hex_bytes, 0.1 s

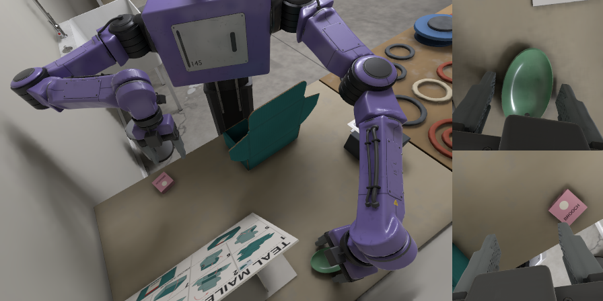R -241 491 325, 2 98 -19, -99 0 -14, 69. L 164 631 67, -18 98 -4, -26 -1 97, 72. Base. Camera 653, -13 83 55, 99 15 0

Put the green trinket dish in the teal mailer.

800800800800800800454800800800800800800462800800800
